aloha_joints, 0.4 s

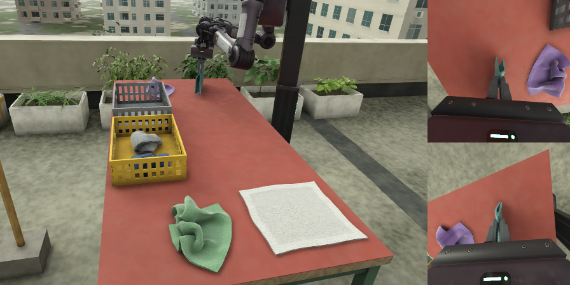R joints -5 8 -24 113 32 -103 69, 398 -137 942, 5 5 -100, -96 -26 -6, 5. L joints 0 19 -49 117 49 -103 109, 344 75 942, 7 -2 -100, 96 26 6, 4. Torso joints 875. Base. Camera -169 1646 1391, 23 -86 -47, -96 -28 5
[0.004, 0.335, -0.864, 2.045, 0.851, -1.801, 1.894, 0.04, -0.091, 0.144, -0.417, 1.973, 0.555, -1.797, 1.202, 0.04, 0.875, 0.000, 0.000, 0.000]

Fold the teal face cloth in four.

[-0.035, 0.252, -0.612, 1.982, 0.798, -1.797, 1.546, 0.00, 0.004, 0.133, -0.540, 1.893, 0.607, -1.793, 1.408, 0.03, 0.875, 0.000, 0.000, 0.000]
